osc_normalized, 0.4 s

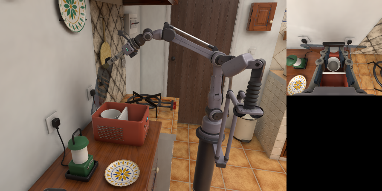R 571 78 457, 82 0 -58, 0 -100 0, 26. Camera 202 1024 674, 19 -90 -39, -98 -21 0

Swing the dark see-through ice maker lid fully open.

[0.297, 0.000, 0.054, 0.006, -0.056, 0.000, 0.50]
